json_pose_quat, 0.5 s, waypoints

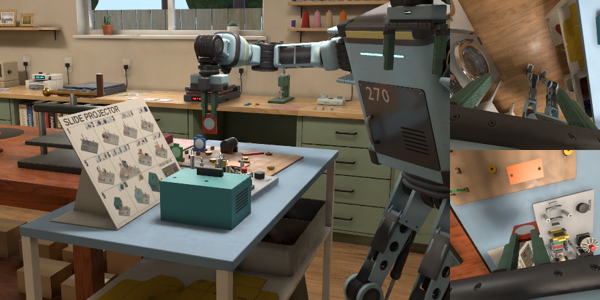R 465 -417 1009, 0 0 -100, -62 78 0, 21. L 333 313 1198, 0 0 -100, 15 -99 0, 110. Base. Camera 1175 1206 1282, -42 -88 -22, -90 43 0
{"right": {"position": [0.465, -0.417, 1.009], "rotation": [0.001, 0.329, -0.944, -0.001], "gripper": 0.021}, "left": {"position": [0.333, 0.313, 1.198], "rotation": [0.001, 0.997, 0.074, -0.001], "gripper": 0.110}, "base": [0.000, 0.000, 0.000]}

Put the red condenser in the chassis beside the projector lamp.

{"right": {"position": [0.520, -0.284, 1.007], "rotation": [0.001, 0.333, -0.943, -0.002], "gripper": 0.000}}
